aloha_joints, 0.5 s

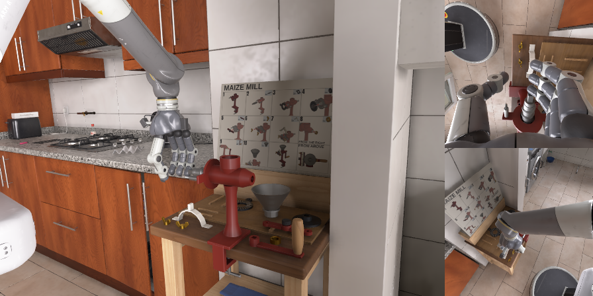R joints -3 21 5 108 -18 60 -15, 562 63 173, 0 0 -100, 99 15 0, 40, tips 0 -33 176, 30 30 178, 0 31 178, -30 31 178. Torso joints 796. Base. Camera 10 -628 389, 73 66 -18, 66 -75 -4
[-0.048, 0.373, 0.092, 1.886, -0.321, 1.039, -0.265, 0.27, 0.000, -0.033, 0.176, 0.030, 0.030, 0.178, 0.000, 0.031, 0.178, -0.030, 0.031, 0.178, 0.796, 0.000, 0.000, 0.000]

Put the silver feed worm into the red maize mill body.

[-0.039, 0.370, 0.089, 1.883, -0.322, 1.045, -0.277, 0.27, 0.000, -0.033, 0.176, 0.030, 0.031, 0.178, 0.000, 0.031, 0.178, -0.030, 0.030, 0.178, 0.796, 0.000, 0.000, 0.001]
